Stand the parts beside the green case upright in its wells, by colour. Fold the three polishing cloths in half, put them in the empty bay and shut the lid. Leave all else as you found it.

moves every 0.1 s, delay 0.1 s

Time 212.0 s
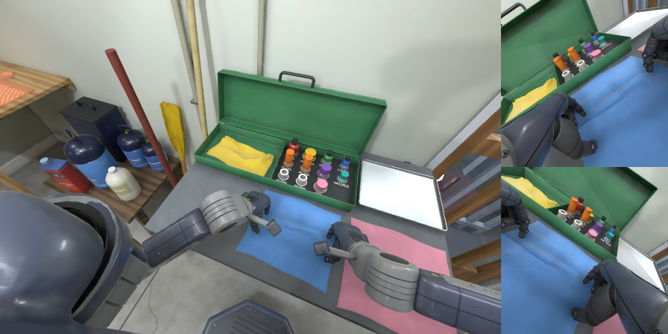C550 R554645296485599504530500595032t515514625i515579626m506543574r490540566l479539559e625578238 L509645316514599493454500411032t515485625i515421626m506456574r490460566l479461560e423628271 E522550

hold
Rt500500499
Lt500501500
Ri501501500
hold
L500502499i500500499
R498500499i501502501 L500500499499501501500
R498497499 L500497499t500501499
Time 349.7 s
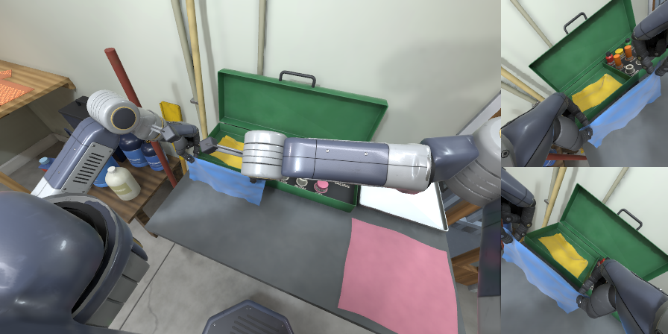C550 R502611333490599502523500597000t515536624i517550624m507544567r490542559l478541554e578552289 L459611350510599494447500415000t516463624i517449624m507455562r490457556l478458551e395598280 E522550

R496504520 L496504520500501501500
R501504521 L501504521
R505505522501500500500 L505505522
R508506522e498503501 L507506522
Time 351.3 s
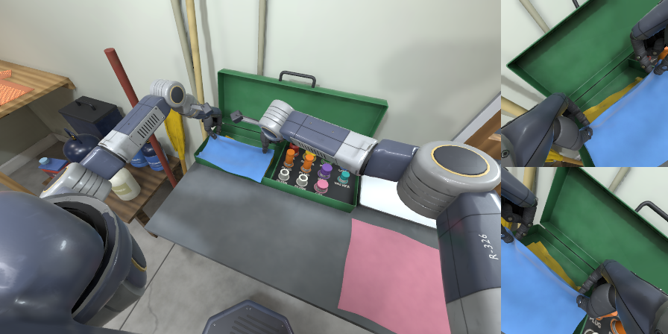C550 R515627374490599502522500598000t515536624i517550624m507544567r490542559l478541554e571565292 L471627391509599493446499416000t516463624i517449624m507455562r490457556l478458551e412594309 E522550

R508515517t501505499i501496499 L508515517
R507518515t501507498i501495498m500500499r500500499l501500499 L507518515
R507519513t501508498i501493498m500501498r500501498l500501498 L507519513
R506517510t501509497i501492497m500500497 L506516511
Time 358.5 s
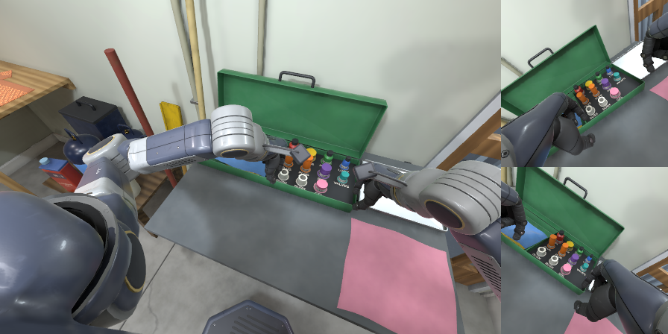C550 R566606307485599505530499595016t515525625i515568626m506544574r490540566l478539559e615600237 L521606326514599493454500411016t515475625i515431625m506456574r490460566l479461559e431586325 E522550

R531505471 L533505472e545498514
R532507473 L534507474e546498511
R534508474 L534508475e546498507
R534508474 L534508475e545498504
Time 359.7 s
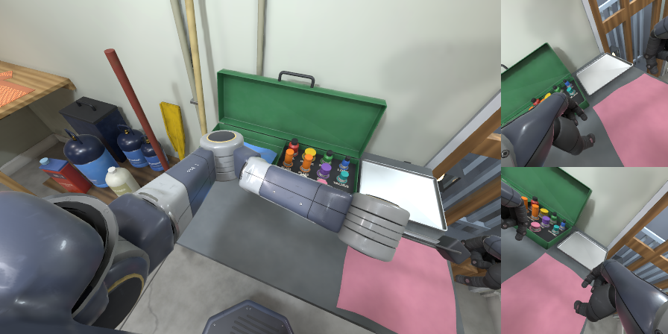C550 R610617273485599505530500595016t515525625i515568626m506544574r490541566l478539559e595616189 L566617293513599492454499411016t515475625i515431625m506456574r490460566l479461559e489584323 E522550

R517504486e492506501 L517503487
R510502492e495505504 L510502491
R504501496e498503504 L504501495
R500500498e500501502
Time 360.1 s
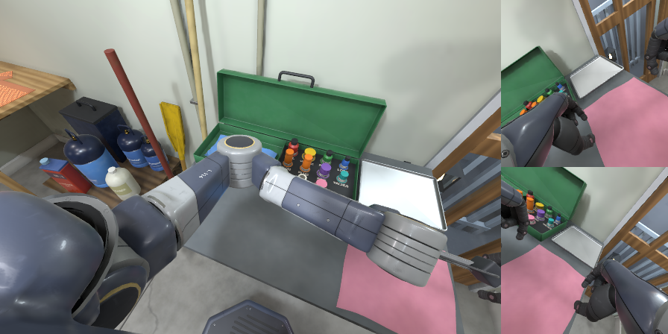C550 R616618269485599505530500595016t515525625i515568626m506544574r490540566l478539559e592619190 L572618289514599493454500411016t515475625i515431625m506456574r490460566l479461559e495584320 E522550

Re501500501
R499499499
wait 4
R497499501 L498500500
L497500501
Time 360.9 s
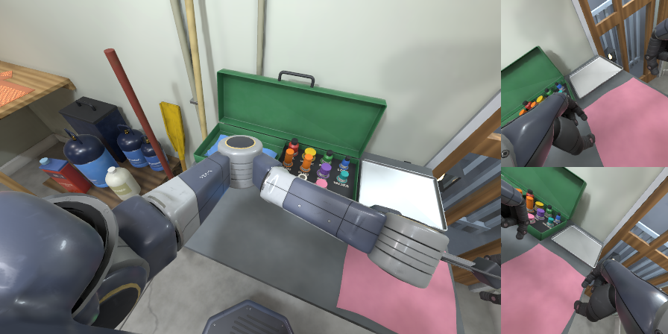C550 R616618269485599505530500595016t515525625i515568626m506544574r490540566l478539559e592619190 L572618289514599492454500411016t515475625i515431625m506456574r490460566l479461559e495584320 E522550

hold
hold
hold
R499501499t500494500i500505500 L499501499t500507500i500494500
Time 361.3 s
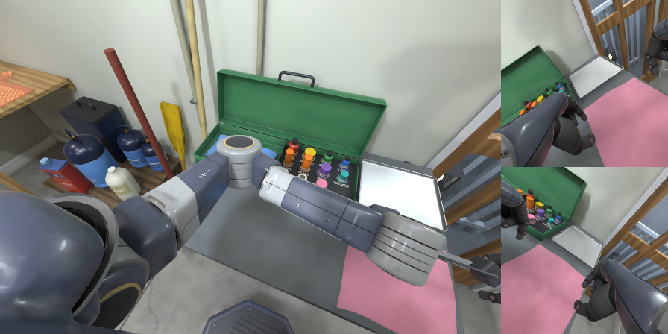C550 R616618269485599505530500595016t515525625i515568626m506544574r490540566l478539559e592619190 L572618289514599492454500411016t515475625i515431625m506456574r490460566l479461559e494584320 E522550

R498504499t500491500i500508500 L499504499t500509500i500492500
R498507499 L499507499i500493500
R499510499e489510508 L499511499
R499515499499500500500e483516514 L498515499
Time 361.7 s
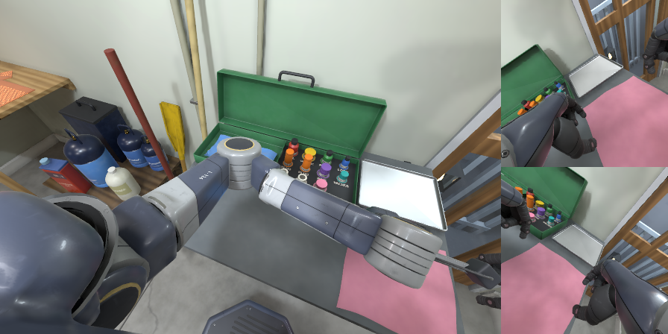C550 R616621269485599505530500595028t515517625i515576626m506544574r490540566l478539559e588622191 L572622289514599492454500411029t515483625i515423625m506456574r490460566l479461559e494586319 E522550

R499519500e478517516 L498519499
R499520499e476517516 L499520499
R499520498e475516516 L499520499
R499519498e476514517 L499519499
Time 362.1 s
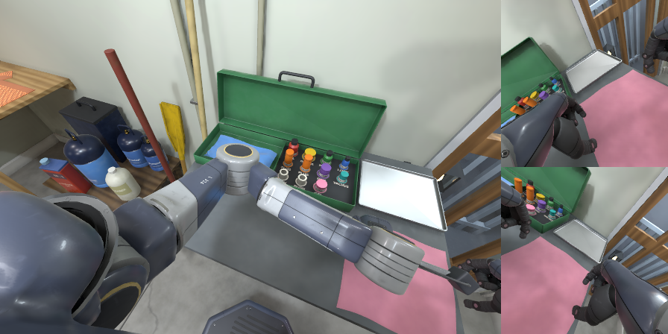C550 R616631269485599504530501595029t515517625i515576626m506544574r490540566l478539559e578629198 L572631289514599492454500411029t515484625i515423625m506456574r490460566l479461559e492590318 E522550

R499519499e477512517 L499520499
R499520499e477511517 L499520499
R499519499e478509516 L498519499
R498516499e482506513 L499516499
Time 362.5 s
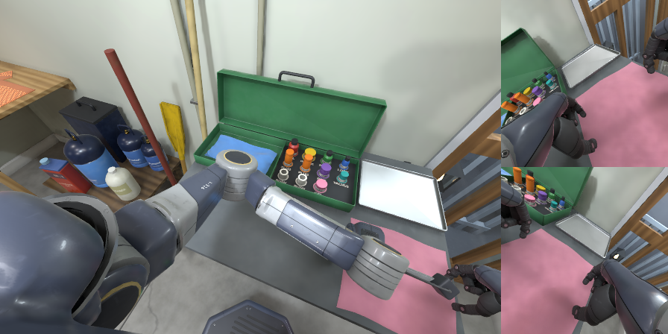C550 R616639268485599504530501595029t515517625i515576626m506544574r490540566l478539559e570633204 L572639288514599492454500411029t515484625i515423625m506456574r490460566l479461559e491593318 E522550

R498512499e487504509 L499513499
R499508499e492502506 L499508499
R500504499e495501505 L499505499
R499501500e498501503
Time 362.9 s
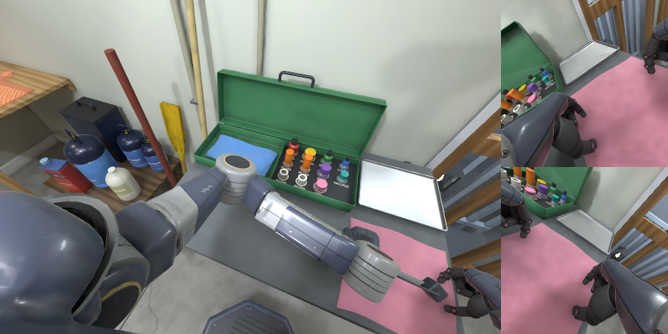C550 R616644268485599504530501595029t515517625i515576626m506544574r490540566l478539559e563635210 L572644288514599492454500411029t515484625i515423625m506456574r490460566l479461559e490596317 E522550

Re500501500
hold
R499499499
hold
R499500499 L499501500
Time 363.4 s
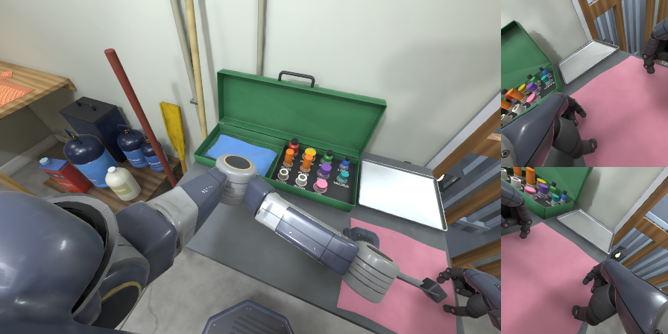C550 R616644268485599504530501595029t515517625i515576626m506544574r490540566l478539559e563635210 L572644288514599492454500411029t515484625i515423625m506456574r490460566l479461559e490596317 E522550

R498501499 L499502500
R498502500 L499502499
L499502499
R499501499
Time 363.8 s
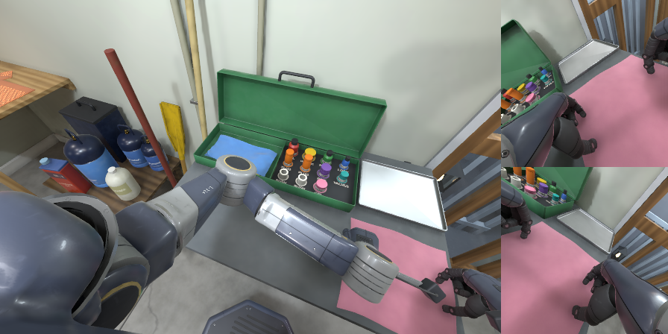C550 R616645268485599504530501595029t515517625i515576626m506544574r490540566l478539559e562635210 L572645288514599492454500411029t515484625i515423625m506456574r490460566l479461559e490596316 E522550

R499501499 L499502499
hold
R499501500
R499502500
Ri500501500 L499503499
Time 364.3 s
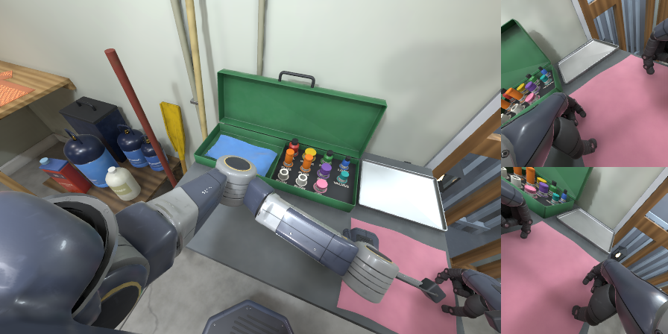C550 R616645268485599504530500595029t515516625i515576625m506544574r490540566l478539559e562636211 L573645288514599492454499411029t515483625i515423625m506456574r490460566l479461559e491596316 E522550

Lt501500499
Rt501500499
L499502500
hold
L499502499
L499502499t500500501i500499501
Rt499500500i499501500
R499502499
hold
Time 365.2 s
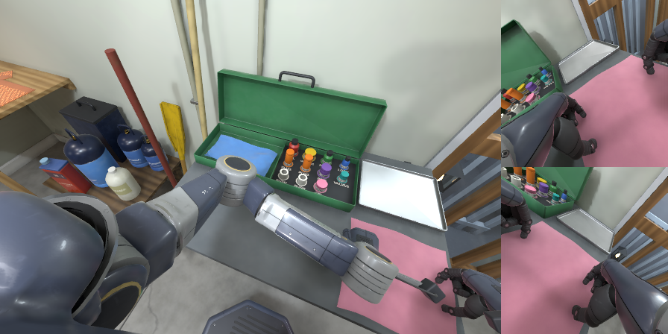C550 R616645268485599505530500595029t515517624i515576625m506544574r490540566l478539559e562636211 L573645288514599493454500411029t515484624i515423626m506456574r490460566l479461559e491596316 E522550

Rt500504500i500497500 Lt500496500i500505500
Ri500496500 Lt500495500i500506500
Rt500504500i500495500 Li500507500
R499502499t500504500 Lt500495500i500508500
Ri500495500 Lt500495500i500509499
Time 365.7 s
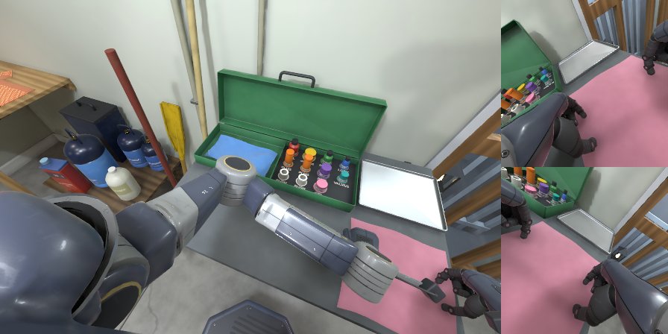C550 R616645268485599505530500595026t515519624i515576625m506544574r490540566l478539559e562636211 L573645289514599493454500411025t515481625i515425626m506456574r490460566l479461559e491596316 E522550

Rt500504500 Lt500495500i500504499
R499503499i500499500 Lt500495500i500503499
Rt500504500 Lt500494499
R499502499 Lt500494500
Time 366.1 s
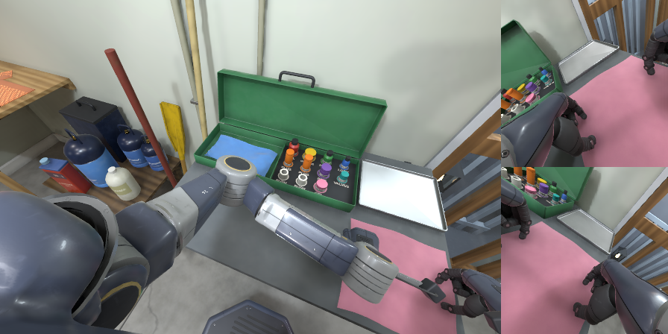C550 R616645268485599505530500595023t515522624i515576626m506544574r490540566l478539559e562636211 L573645288514599493454500411020t515477625i515428626m506456574r490460566l479461559e491596316 E522550

Rt500504500i500499500
Rt500504500 L499504500t500499500
Ri500499500 Lt500491498i501510498m500500499r500500499l500500499
R499503500t500505500 L499503500t501483495i502518496m500500497r500500497l501500497
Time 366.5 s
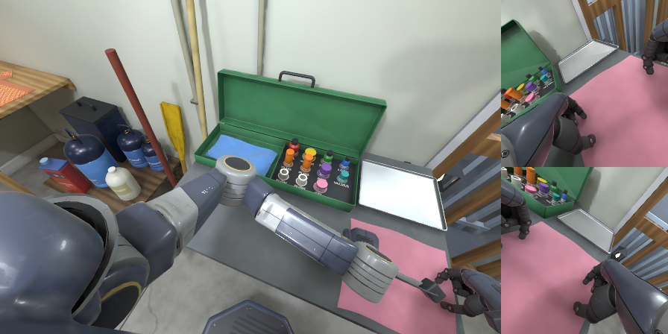C550 R616645268485599504530500595022t515523625i515577626m506544574r490540566l478539559e562636211 L573645288514599492454500411018t515476625i515429625m506456574r490460566l479461559e491596317 E522550

Lt502477493i503522494
Rt500501500 Lm500500497r500500497l501499497
Rt500509498i501490499m500500499r500500499l501501499 Lt501490497i501508498m500500497r500500497l501500497
R499500499t501517496i502483497m500500497r500500497l501501497 Lm500500497r500500497l500500498
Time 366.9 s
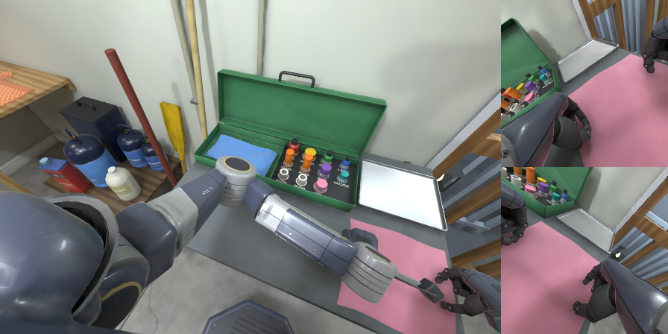C550 R616645268485599504530501595022t515523625i515576626m506544574r490541566l479539559e562636210 L572646288514599492454499411000t517458620i517447621m506456570r490460562l479461555e490597316 E522550

Rt502523493i503479495 Lt500493498i501506498m500500497r500500497l500500498
Rt502517495i502483496m500500497r500500497l500500497 Lt500491497i501508497m500500497r500499497l500500498
Rt501510497m500500497r500500497l500500498 Lm500500497l500499498
Rt500505499i500495499m500500497l500500498 Lt501491497i502509497m500500497r500499498l500499498
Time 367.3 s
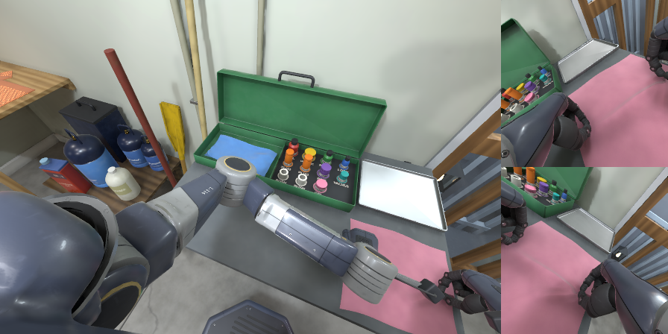C550 R616645268485599504530501595000t517545619i517555622m506544570r490540562l479540556e561636210 L572646288514599492454500411000t516457621i517447622m506456566r490459558l479461553e490596316 E522550

R499499500t500506499i501494499m500500497r500500497l501501498 Lt499505504i499495504m500500508r500501508l500500507
R499498500t500507498i501493498m500500497l501501498 L499499500i499495503
R499495500t500508497i501491497m500500497r500501497l500501498 L498495500t499502503i499498503
R499492500t501509497i501490496m500500497l500500498 L498493500t500498501i500502501
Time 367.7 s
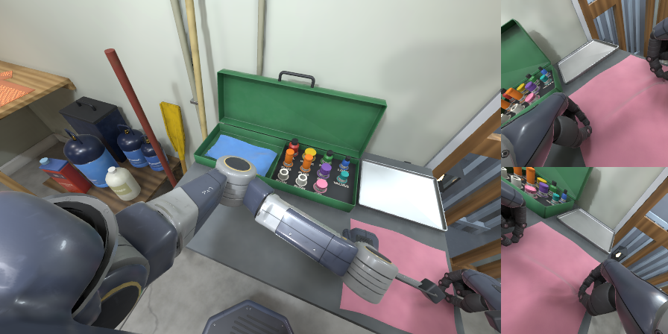C550 R616645268485599504530501595000t516545620i517556623m507544566r491541559l479541553e562635210 L572645288514599492454500411000t515461624i516443626m507456574r490460566l479461559e490596316 E522550

R500490500t501509497m500500497l500501498e506499501 L499490500t500495500i500505500
R499490500m500501498r499501498l500501499e505500502 L498490500t500494500i501507499
Rt499495504i499504503m500500510r500499509l500498508 L498494499i501506499
R499498499r500499509 Li500504499
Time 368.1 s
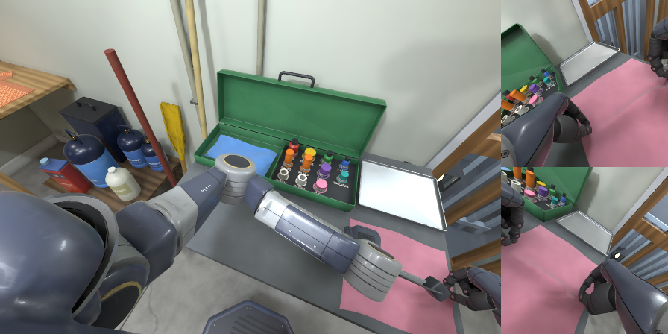C550 R616641268485599504530501595000t516545622i517557624m507544566r490541558l479541553e565635210 L572642288514599492454500411000t515458626i516446626m506456574r490460566l479461560e490595317 E522550

Rt499497503i499501502 Lt501495498i501507498m500500499r500500499l500500499
Rt500501500i500496500 Lt500498498i500502499
Rt500497500i500499500 Lt500499499
Rt500485500i499509500 Lt500503500i500497501
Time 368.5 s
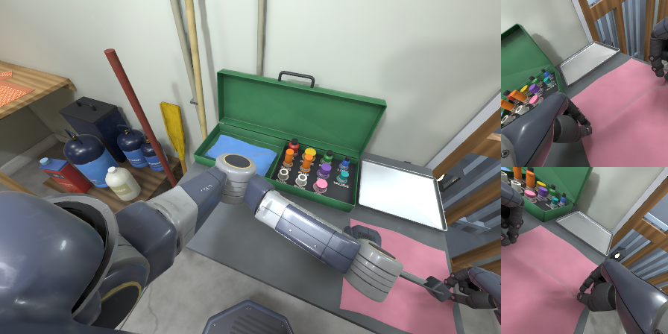C550 R616641268485599504530501595000t515542624i516556625m507544574r490541566l479539560e565635210 L572642288514599492454500411000t515460625i517449625m506456573r490460565l479461559e490595317 E522550

Rt500477500i499518500 Lt500512500i498482502m500500501r500500501l500500501
Rt500479500i499518500 Lt500521499i498477500
Lt500521499i499479499
Lt500513499i500487497
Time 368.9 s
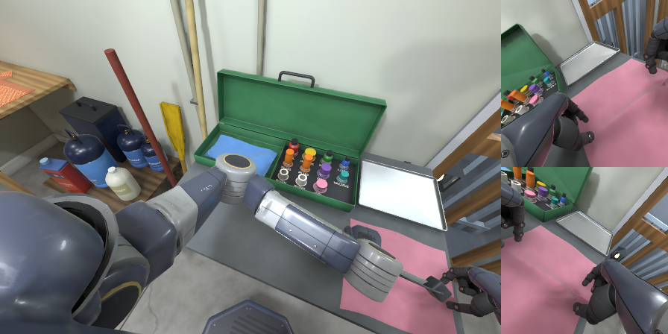C550 R616641268485599504530501595027t515518625i515576626m507544574r490541566l479539560e565635210 L572642288514599492454500411021t515478625i515429627m507456574r490460566l478461560e490595317 E522550

hold
hold
hold
hold
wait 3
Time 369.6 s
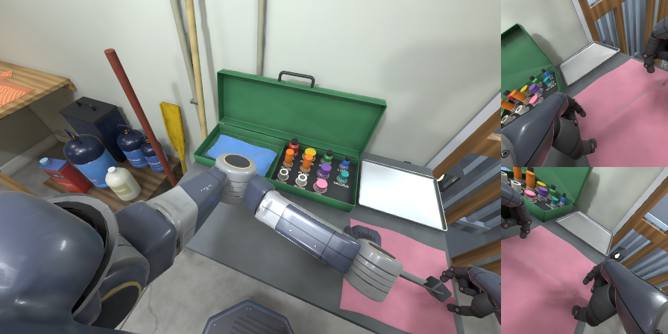C550 R616641268485599504530501595029t515517624i515577626m507544574r490541566l479539560e565635210 L572642288514599492454500411029t515484624i515422625m507456574r490460566l478461560e490595317 E522550

hold
R499500501 L499500500
R499502502 L499501500
R500505503 L499504500
R500506504 L499506499
R500505503501500500500 L499505499
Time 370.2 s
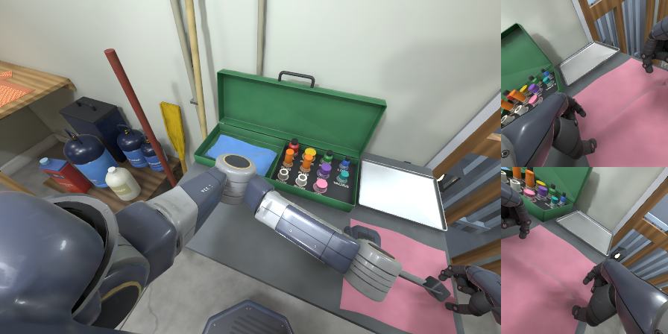C550 R616643269485599504530501595029t515517624i515577626m507544574r490541566l479539560e564635211 L572642288514599492454500411029t515484624i515422625m507456574r490460566l478461560e490595317 E522550

R500503502
L499501500
L499500500
hold
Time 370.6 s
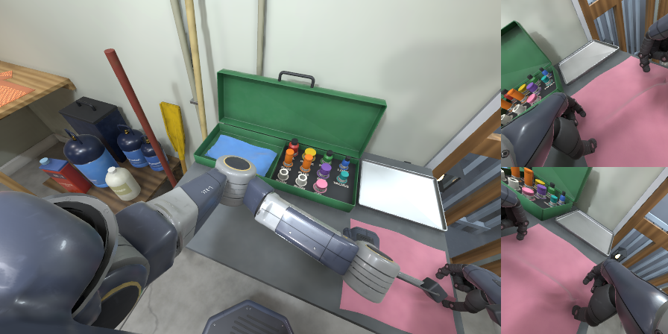C550 R617644271485599505530500595029t515517624i515577626m507544574r490541566l479539560e564635211 L572644288514599492454500411029t515484624i515422625m507456574r490460566l478461560e490596316 E522550

hold
R498500499 L499500499
R498502500 L500502499
R498503500 L500504499
R498503500 L499504499
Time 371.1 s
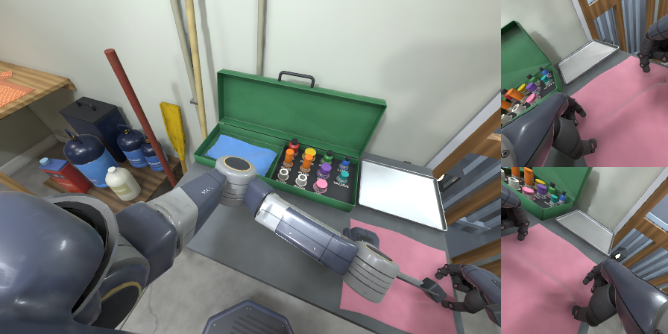C550 R617645271485599505530500595029t515517624i515577626m507544574r490541566l479539560e563636211 L572645288514599492454500411029t515484624i515422625m507456574r490460566l478461560e490597316 E522550

R499503499 L499504499
R499504499 L499505499
R499504500 Lt501500500i500501500
Rt500499500
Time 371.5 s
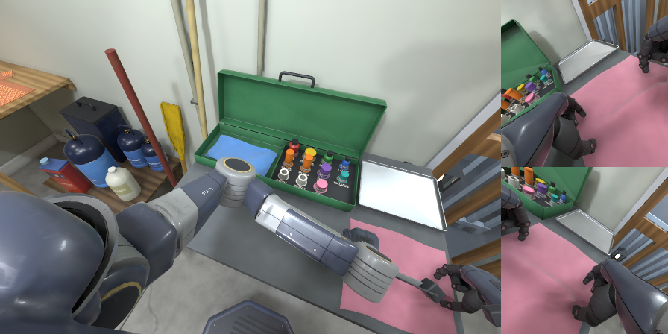C550 R617646271485599505530499595029t515517624i515577625m507544574r490541566l479539560e563636212 L573646289514599492454500411029t514483624i515422625m507456574r490460566l478461560e491597316 E522550

hold
Ri501500500
hold
Ri501501500 Lt501500501
R499503500
hold
L499504499i500501501
Ri500501500 Lt502500500
hold
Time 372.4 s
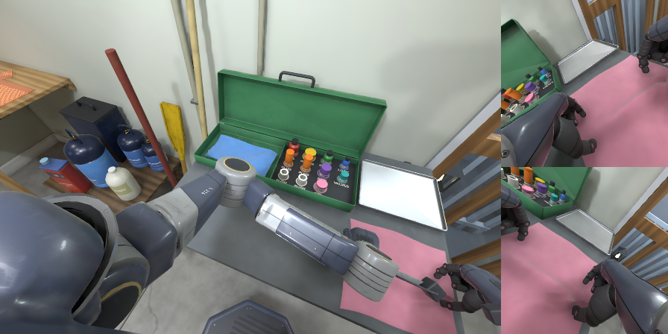C550 R617646271485599505530500595029t515516624i515577625m507544574r490541566l479539560e563636212 L573645289514599492454499411029t514484625i515423626m507456574r490460566l478461560e491597316 E522550

hold
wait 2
Rt500505500i500496500 Lt501495500i500508499
hold
hold
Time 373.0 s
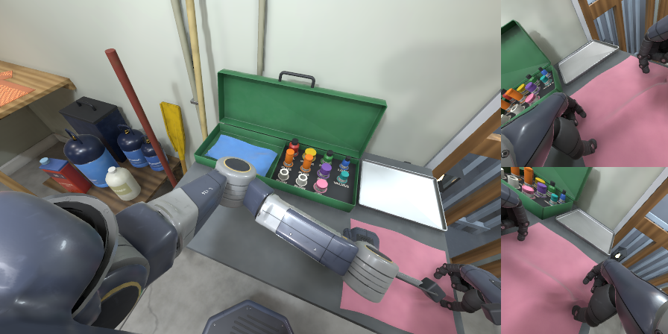C550 R617646271485599505530500595029t515516624i515577625m507544574r490541566l479539560e563636212 L573645289514599493454500411029t514484625i515425626m507456574r490460566l478461560e491597316 E522550

Rt500505500i500495500 Lt500495500i501500500
Lt500495500i500498500
Rt500501500 Lt501494500
Ri500495500
Ri500494500 Lt501494500
R499503499 L499503500t501493499i501506499
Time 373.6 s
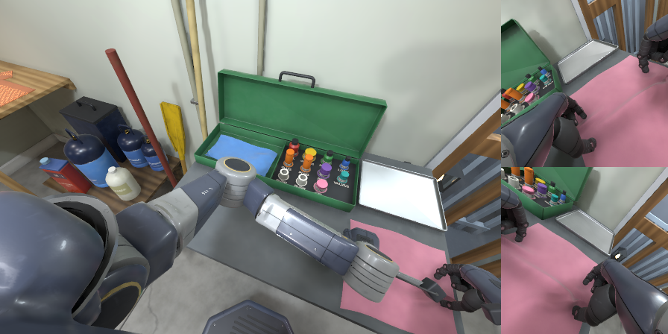C550 R617645271485599505530500595029t515516625i514575626m507544574r490541566l479539560e563636212 L573645288514599492454499411025t514482625i515427625m507456574r490460566l478461560e491597316 E522550

Ri501493500 Lt502482496i502516496m500500497r500500498l501500498
Rt501511499i502489498m500500499r500500499l500500499 Lt502473493i503525493r500500497
Rt502521496i503478495m500500497r500500497l501500497 L500504501t503471492i503522493m500500497l501500497
Rt502530492i504470490 Lt502481494i502514495m500500497r500500497
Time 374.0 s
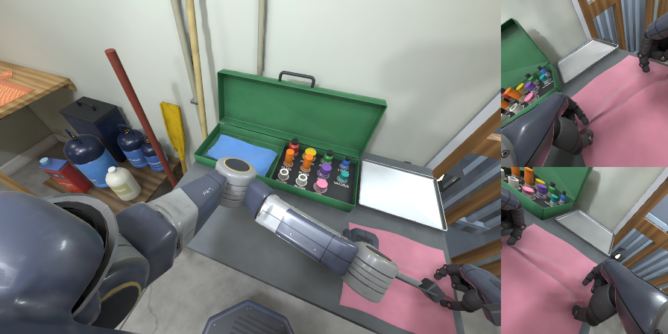C550 R617645271485599505530500595020t515519624i516564624m507544573r490541565l479539558e563636212 L573646288514599492454499411000t516462621i517447620m507456571r490460564l479461558e490597316 E522550

Rt502529492i503479493m500500497r500500497l501501497 L499502499t502486495i502511496m500500497r500500497l500500498
R499501500t501517495i502488496m500500497r500500497l501500497 L499503499t501485495i502512496m500500497r500500497l500500498
R499501500t501512497i501492498m500500497l500500498 L499504499t502484494i502513495m500500497r500500497l500500498
R499502500t501515495i502489496m500500497r500500497l500500498 Lt501483494i502514494m500500497r500500497l500499498
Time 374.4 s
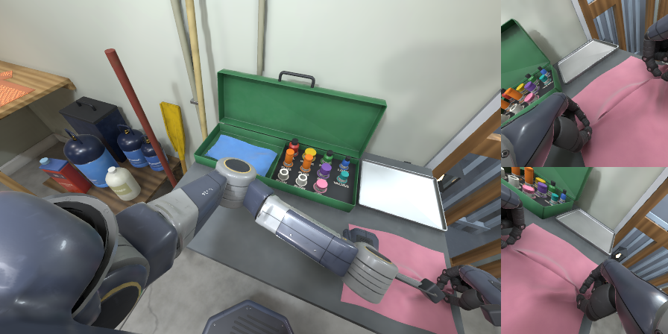C550 R617646271485599505530500595000t516536622i517552621m507544569r491540561l479539555e562636212 L573646289514599493454500411000t516461621i517447622m507456568r491460560l479460555e491597316 E522550

R499503500t501517494i502487495m500500497l500500498 Lt502482493i503515493m500500497l500499498
Rt501518493i502486494m500500497r500501497l500501498 Li503516493m500500497r500499498l500499498
Rt501519493i502485494m500500497l500501498 Lt502481492m500500497l500499498
Ri503484493m500500497 Lm500499498r499499499
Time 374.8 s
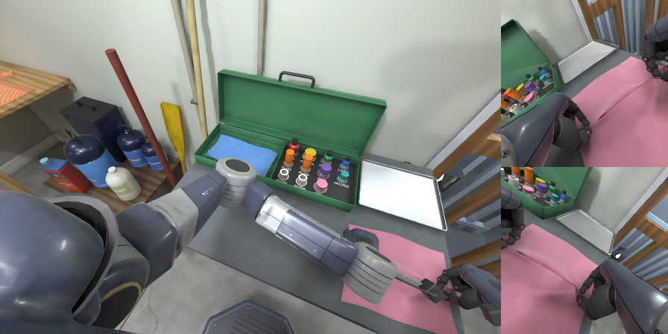C550 R617646271485599505530500595000t516537622i518552622m507544565r491541558l479540552e563636212 L573646289514599493454500411000t516461622i517448622m507456564r491460558l479459552e491597316 E522550

Rt501520493m500501498r499501499l500501499 Li503517492r499499499l500499499
Rt501521492i501483492m500501498r499501499
Rl500501499 Lr500499499
Ri503482492r500501499 Lt501480492i502517492r500498499l500500499
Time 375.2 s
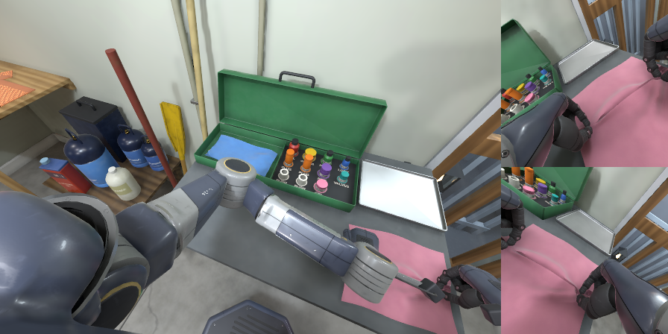C550 R617646271485599505530500595000t515537623i517552623m507545562r490542556l478541551e563636212 L573646289514599493454500411000t517461622i518448622m507455563r490458556l478458551e491597316 E522550

hold
Rt502522491
Ri503482491 Lt501479491i502518491
Rt502523491
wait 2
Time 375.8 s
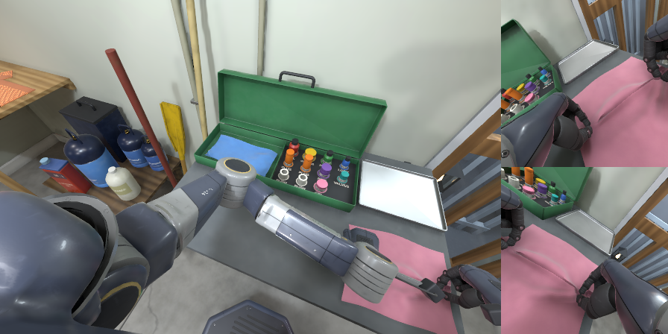C550 R617646271485599505530500595000t515537623i517551623m507545562r490543556l478541551e563636212 L573646289515599493454500411000t517461622i519448623m507455563r490457556l478458551e491597316 E522550

Ri504481491
hold
hold
hold
Rt503524490
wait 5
R500503499t502522492i503482492 L499504499t501481493i501516493
R500502499t502518493i503486494 L499503499t501485494i501513494
R499500499t501516494i502488495 L499501499t500488496i500510496
R498497500t500515495i499489496 L499497499t500491497i499508497
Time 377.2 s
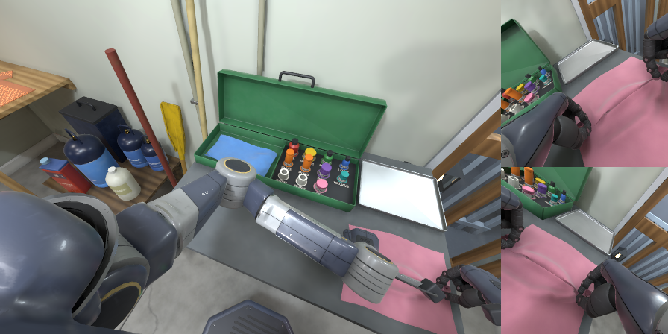C550 R617645271485599505530500595000t516537623i521550624m507545562r490543556l478541551e563636212 L573646288514599492454500411000t516458622i519450623m507455563r490457556l478458551e490597316 E522550

R499494500t500513496i497491496 L499494499t501492498i500507498
R499491499t502512496 L499491500t502492497i501507497
R498489499t502508498i501495499 L498489499t502492497i501508497
R498489499t502505499i500499500m500500501 L498489499
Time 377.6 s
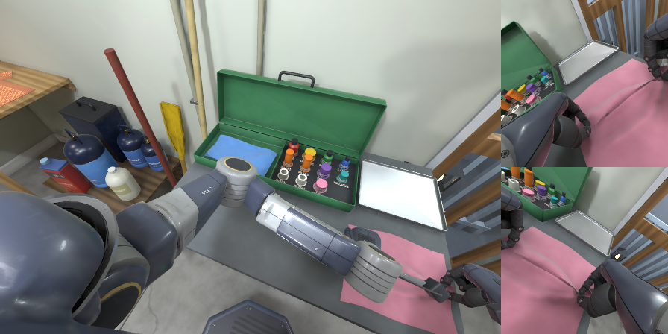C550 R616642271485599505530500595000t513536624i517551624m507545562r490543556l478541551e565635211 L573643288514599492454500411000t514459623i518449624m507455563r490457556l478458551e491596316 E522550

R499492499m500500502r500500501l500500501 L499492500t501500502i499499502m499502512r500503510l501503509
R499496500i500498499m500499503r500500502l501499502
Rr500499502 Lt501498501i500501501
Rm500499502 Lm500499502
